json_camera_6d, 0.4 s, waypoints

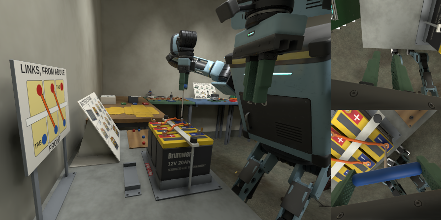R 84 -105 714, -5 98 19, 27 -17 95, 99. L 168 -28 292, -5 98 19, -11 -20 97, 20. Base. Camera 352, 5 -98 -19
{"right": {"position": [0.084, -0.105, 0.714], "rotation": [-0.960, -0.102, 0.260, 0.275, -0.167, 0.947], "gripper": 0.099}, "left": {"position": [0.168, -0.028, 0.292], "rotation": [-0.993, -0.025, -0.113, -0.106, -0.198, 0.975], "gripper": 0.020}, "base": [0.000, 0.000, 0.000]}

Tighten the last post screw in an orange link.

{"right": {"position": [0.083, -0.104, 0.713], "rotation": [-0.794, 0.075, -0.604, -0.606, -0.179, 0.775], "gripper": 0.089}, "left": {"position": [0.168, -0.027, 0.292], "rotation": [-0.993, -0.024, -0.113, -0.106, -0.198, 0.974], "gripper": 0.020}, "base": [0.000, 0.000, 0.000]}
